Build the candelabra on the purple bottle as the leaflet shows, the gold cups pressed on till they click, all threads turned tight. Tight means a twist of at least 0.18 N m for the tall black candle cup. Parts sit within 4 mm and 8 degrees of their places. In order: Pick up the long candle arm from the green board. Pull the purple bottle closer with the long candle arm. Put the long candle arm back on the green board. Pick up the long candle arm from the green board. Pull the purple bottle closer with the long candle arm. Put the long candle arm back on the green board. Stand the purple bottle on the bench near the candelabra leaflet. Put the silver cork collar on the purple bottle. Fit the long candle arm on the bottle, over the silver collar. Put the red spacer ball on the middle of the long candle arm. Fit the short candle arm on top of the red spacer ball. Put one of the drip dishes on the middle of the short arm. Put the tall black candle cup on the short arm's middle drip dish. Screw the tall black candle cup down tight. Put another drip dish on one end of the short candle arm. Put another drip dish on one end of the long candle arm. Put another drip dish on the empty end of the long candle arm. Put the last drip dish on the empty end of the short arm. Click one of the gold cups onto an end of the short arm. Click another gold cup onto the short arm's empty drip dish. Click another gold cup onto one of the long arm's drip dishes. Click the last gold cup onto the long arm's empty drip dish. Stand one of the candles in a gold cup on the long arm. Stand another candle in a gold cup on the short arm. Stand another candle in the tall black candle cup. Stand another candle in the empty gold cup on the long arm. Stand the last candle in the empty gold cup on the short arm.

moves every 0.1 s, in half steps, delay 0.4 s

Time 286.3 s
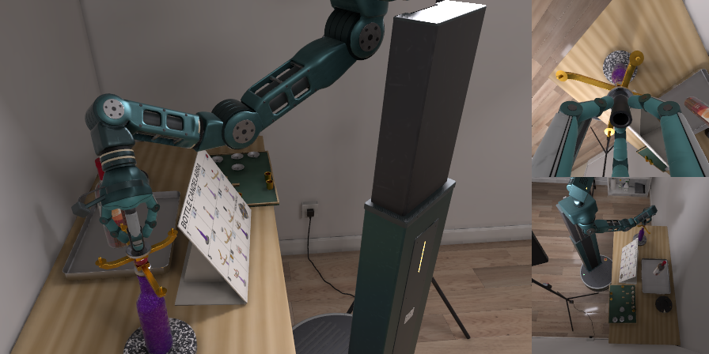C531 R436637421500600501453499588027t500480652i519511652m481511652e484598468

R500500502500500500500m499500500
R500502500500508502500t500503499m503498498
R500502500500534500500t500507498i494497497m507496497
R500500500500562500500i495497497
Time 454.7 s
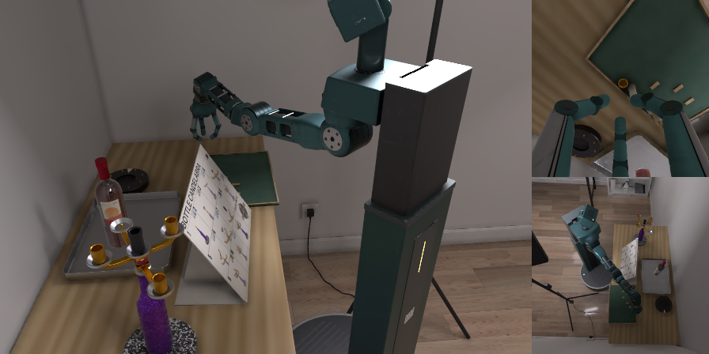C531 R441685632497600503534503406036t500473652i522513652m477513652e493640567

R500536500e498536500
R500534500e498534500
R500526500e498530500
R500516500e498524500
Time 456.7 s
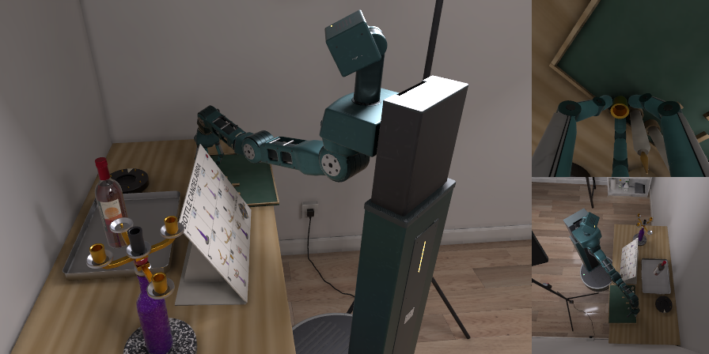C531 R442715632498600502534503406028t500478652i519511652m481511653e494664566

Rt500519490i477487485m524486484
Rt500525485i470482477m531482476
Rt500524486i471483479m530483478
R500496500
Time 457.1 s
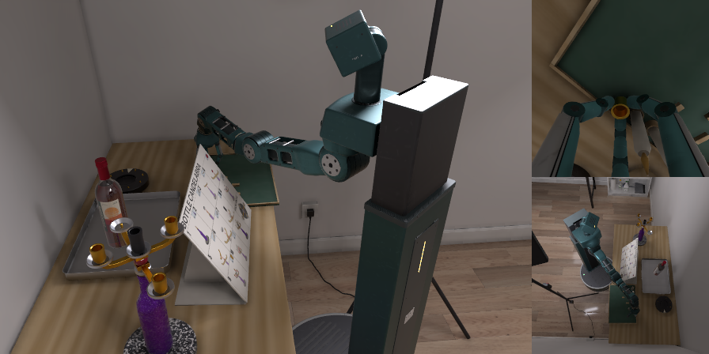C531 R442715632498600503534503406023t500481653i517510653m483510654e494664566

R500484500
R500468500
R500456500
R500450500
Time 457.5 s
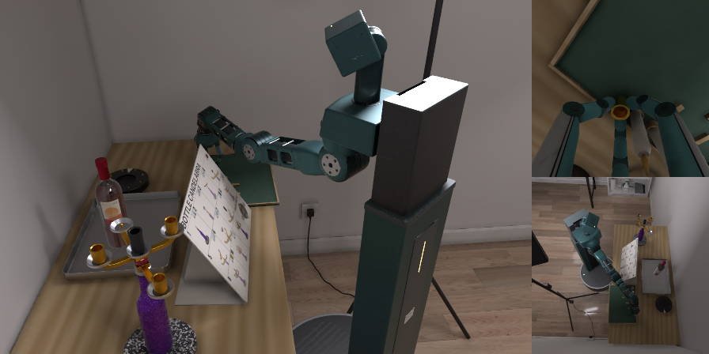C531 R442715632498600502534503406019t500483651i515509651m485509652e494664566

R500446500
R498442496
R490428479498496498500
R482414457498492496500
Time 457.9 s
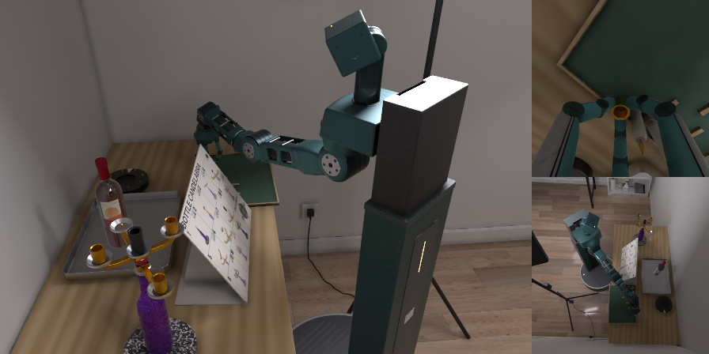C531 R442710632498600503534503406019t500483651i515509651m484509652e494662566

R472410432498488496500
R466416413497486494500
R459424401495484494500
R459430397496482496500
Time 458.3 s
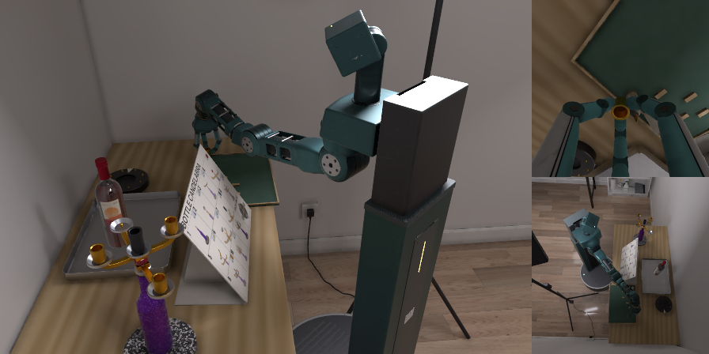C531 R441698630499600502535502406019t500483651i515509651m484509652e492657567

R458434393496480496500
R460436391496480496500
R460438391496482496500
R460442389496482496500
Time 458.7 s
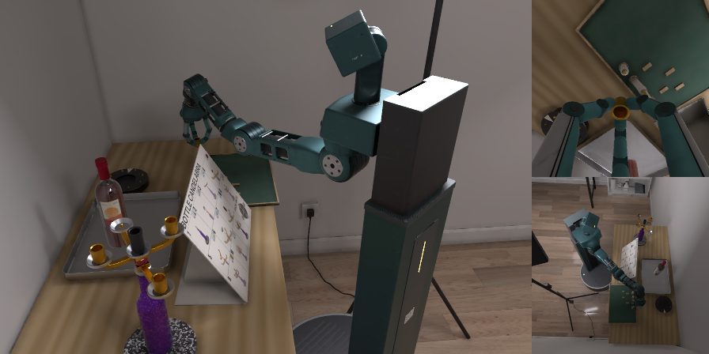C531 R434680614501600501544500410019t500483651i515509651m484509652e486654561

R462442387496480498500
R464446387498480498500
R466450385498480498500
R467452382498480498500
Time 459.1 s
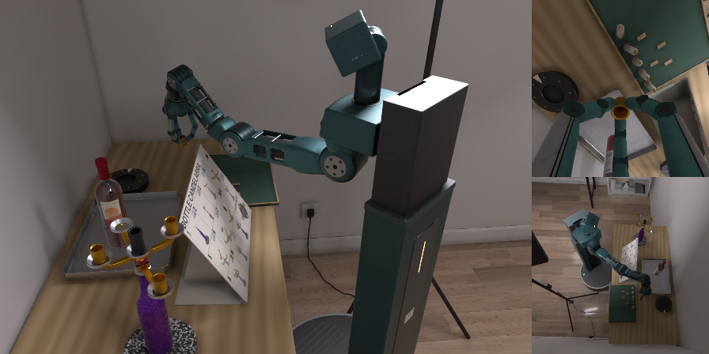C531 R426667592503600499556497417019t500483651i515509651m485509652e478649551

R471458380498478498500
R473462378498478500500
R475466376498480500500
R479470373500480500500
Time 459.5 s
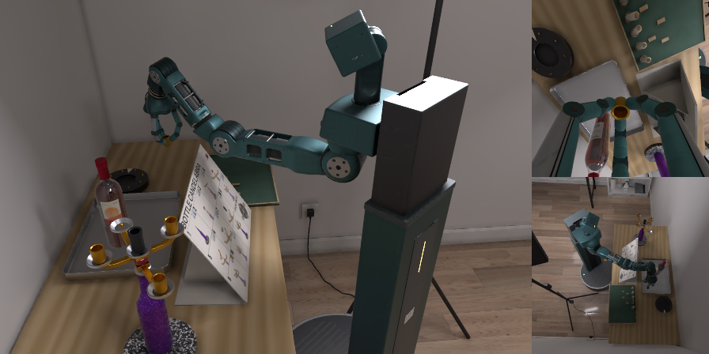C531 R418655568505600498567495426019t500483651i515509651m485509652e472642538

R483472373500478502500
R487476373500478502500
R493478372500478502500
R496480370502478502500
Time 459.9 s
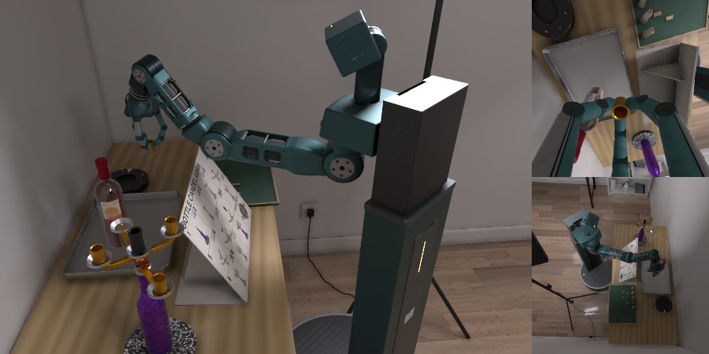C531 R412647543506600498577494437019t500483651i515509651m485509652e467636524

R502482369500476502500
R506484371500476502500
R513486372500478502500
R517488372498478502500
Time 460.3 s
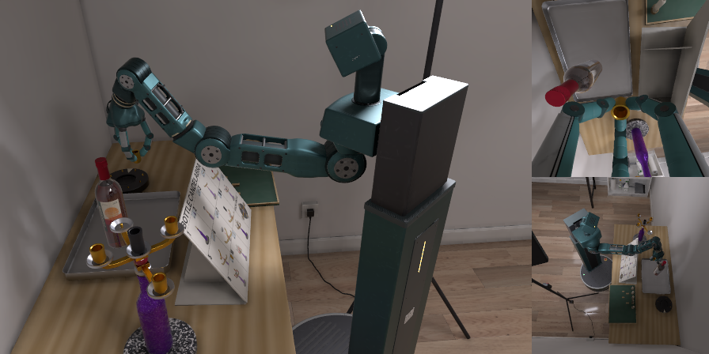C531 R409642516505600500586495450019t500483651i515509651m485509652e466633507

R523488371498478502500
R525488375498478502500
R527490381498478502500
R528490391498480502500
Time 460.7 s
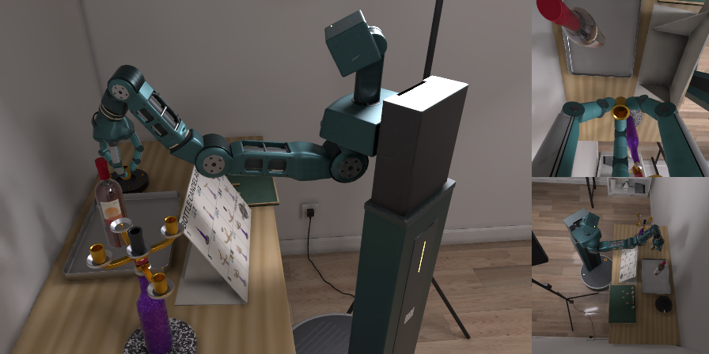C531 R411639489504600501594497465019t500483651i515509651m485509652e468630490

R526492409498484502500
R520494428498488502500
R513496449498490500500
R511496467498494500500
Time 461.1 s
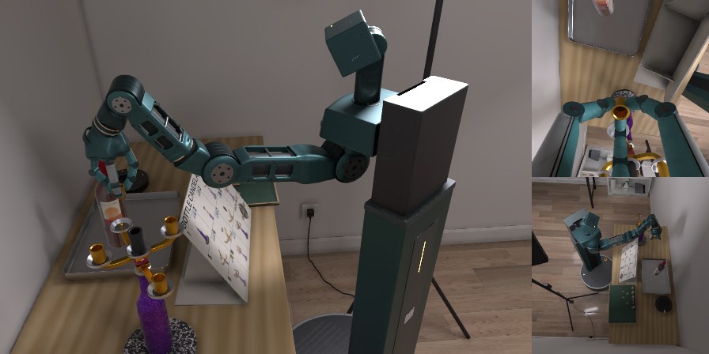C531 R415637463502600501598498480019t500483651i515509651m485509652e472628475

R505498486
R502500496
hold
hold
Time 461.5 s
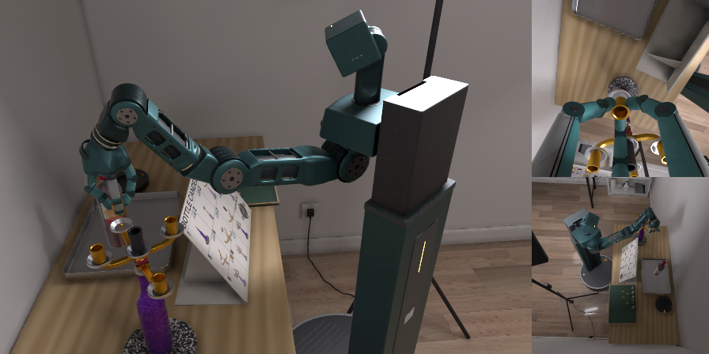C531 R420635447501600501599499490019t500483651i515509651m485509652e477626467

hold
hold
hold
hold
R500512502
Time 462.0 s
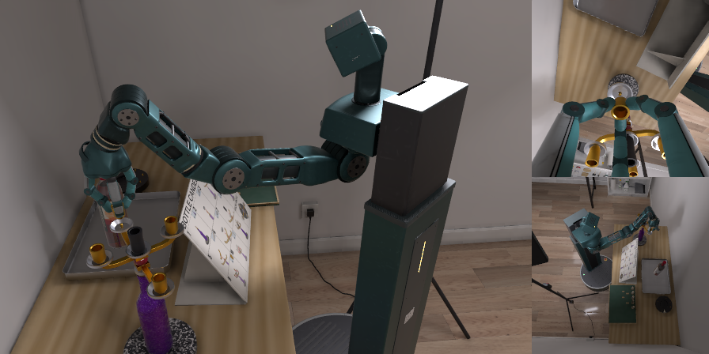C531 R420635445501600500600499491019t500483651i515509651m485509652e478625466

R498526502500498502500
R498530502
R498524500502500500500
R500520500
R502518500
R502518502
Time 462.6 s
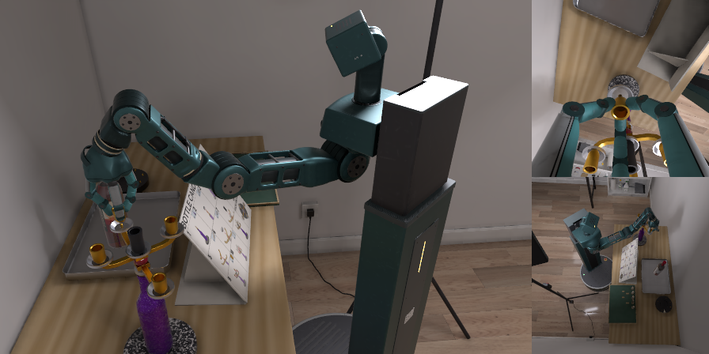C531 R420639446500600500600500492019t500483651i515509651m485509652e477629465

R500520500
R500524500
R498528500
R498526498
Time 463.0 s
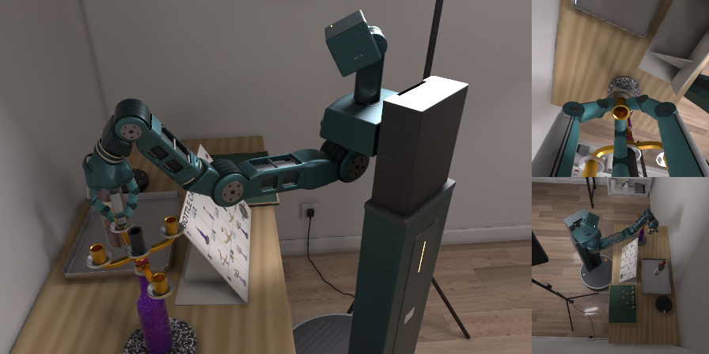C531 R420642446500600501600501491019t500483651i516509651m485509651e476634465

R498520498i472484481m529483480
R498502498
R498490498
R498488498
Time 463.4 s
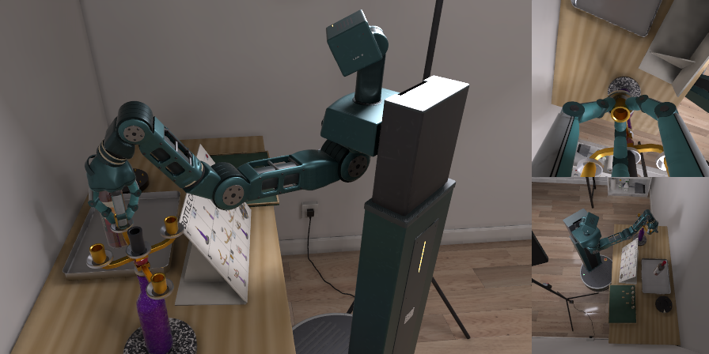C531 R420644446499600500600501491018t500483651i515509651m485509651e476636465

hold
hold
R500490500
R502498500500500500500
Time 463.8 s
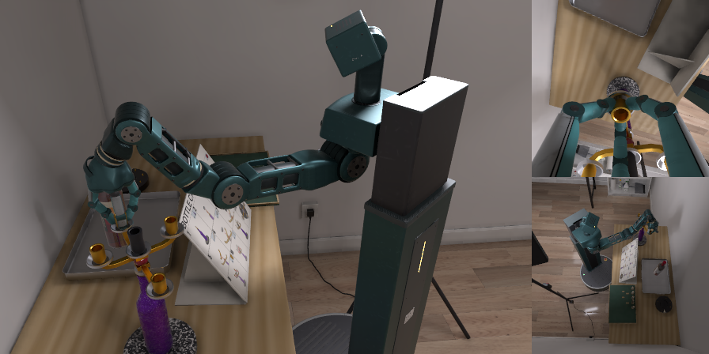C531 R420644446501600501600499491018t500483651i515509651m485509651e476635465

hold
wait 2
R502498500
hold
hold
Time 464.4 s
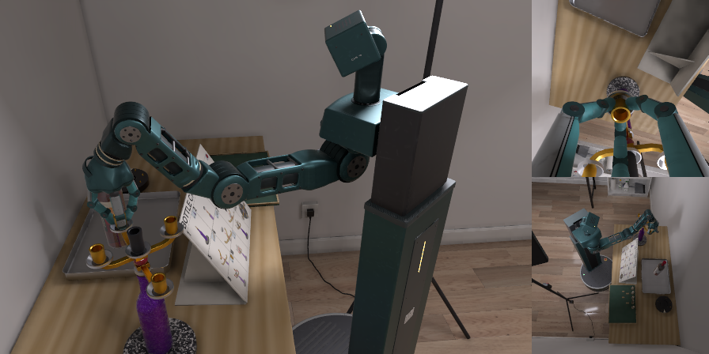C531 R420644446501600501600499491018t500483651i515509651m485509652e476635465

hold
Rt500522488i473484481m528484480
R502494500t500511495i486492493m514492492
R500490500498502502500t500499500i499500500m501500500
R500490500498504502500i501500500m499500500
Rt500499499i501500499m499501499
R502498500500502500500t500499499i501500499m499501499
R500498502500502500500t500497499i502501499m498501499
R500482504500502500500t500494501i504502500m495503501
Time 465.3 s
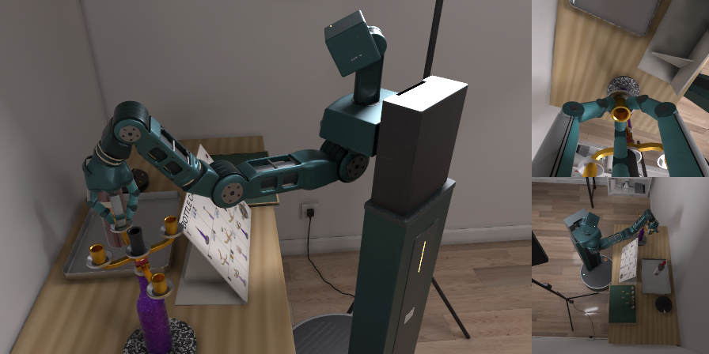C531 R420643446500600500600500490022t500481652i517510653m484509652e476634465

R497464514500502502500
R488454543500504502500i503502501
R477454576500506504500t500501501i500500501m500500501
R469468605500508504500t500505499i494497498m507496498
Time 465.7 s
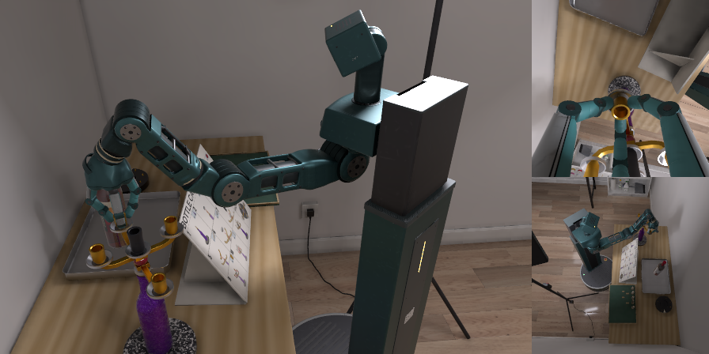C531 R420642446500600500599500489027t500479651i519511652m482511651e477634465

R469486623500510504500t500501500i499499500m501499500
R470500631500512504500
R474504631500512502500
R480510632500512500500
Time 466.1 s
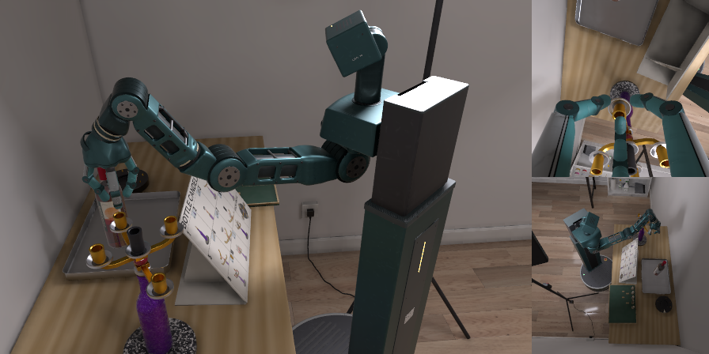C531 R417633456498600500599502485033t500475653i522512652m478513653e475626470

R484512632498514500500
R488514634496514498500
R494516633494514499500
R500518635494516499500
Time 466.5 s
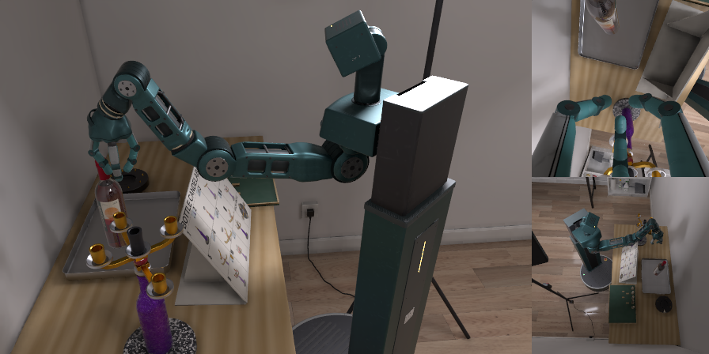C531 R411633483496600501597504477031t500476652i520512652m480512653e469629485

R504522632494516497500
R508526630494518497500
R514532629494518497500
R520536629496520496500
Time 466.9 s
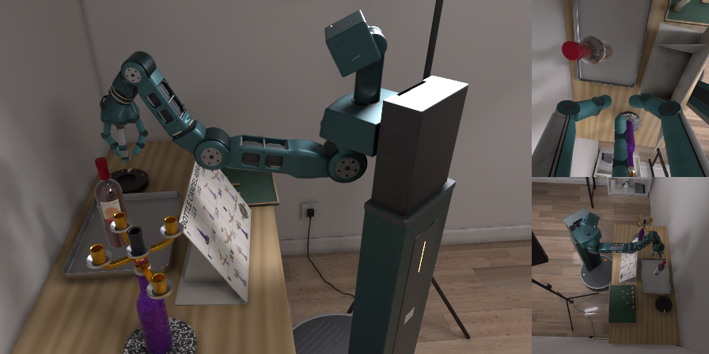C531 R409636511497600497595502467031t500476652i520512652m479512653e466632504

R523540626496522496500
R529546622498522496500
R535550617500522498500
R538556615500524498500
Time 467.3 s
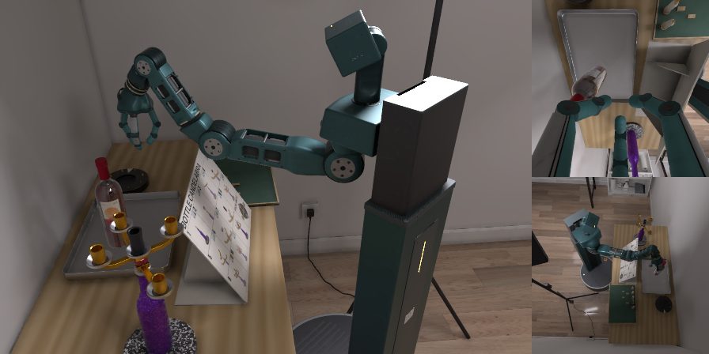C531 R411642538499600493590498456031t500476652i520512652m479512653e467635523

R540560613502526498500
R544564609504526498500
R543566605504526498500
R544570605504524498500
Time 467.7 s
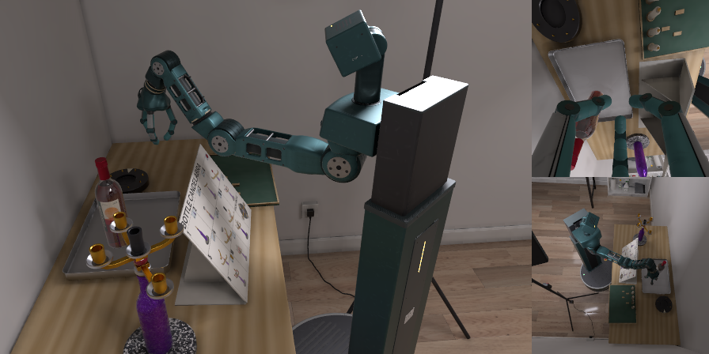C531 R417652563499600491581495442031t500476652i520512652m479512653e472641538

R546572604506524497500
R543574601508524499500
R541574599508524499500
R539574595506524499500
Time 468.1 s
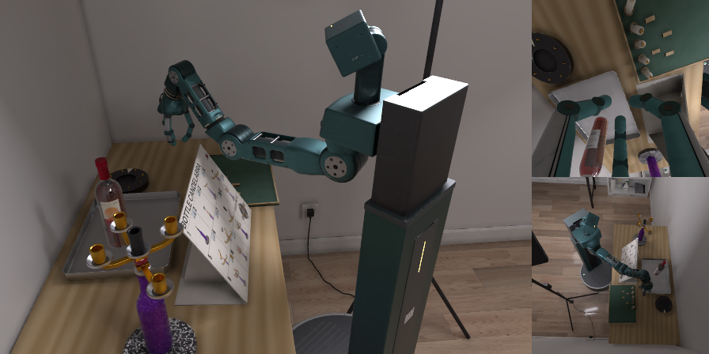C531 R426665585500600493569495428031t500476652i520512652m479512653e478651550

R536568589506522499500
R531556576506518499500
R525546560504514500500
R518532541504510500500
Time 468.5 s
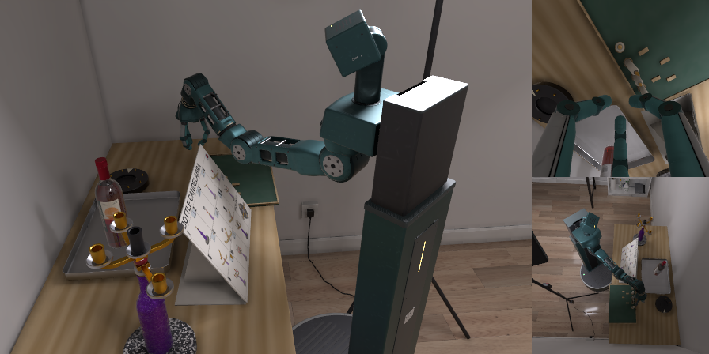C531 R435680607500600497555498417031t500476652i521512652m479512653e486660558

R510520527502508500500
R505510514
hold
hold
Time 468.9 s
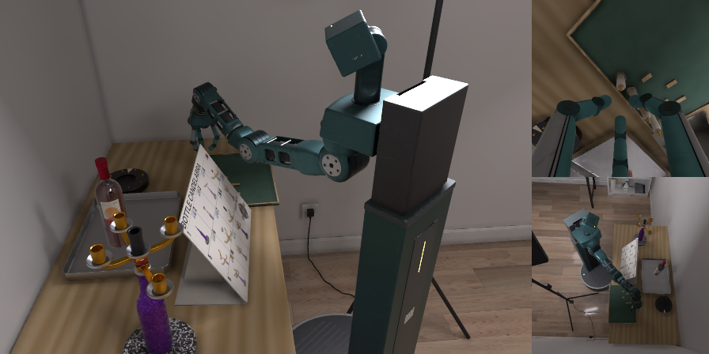C531 R441692621500600499545499411031t500476652i521512652m479512653e491662564

hold
hold
hold
hold
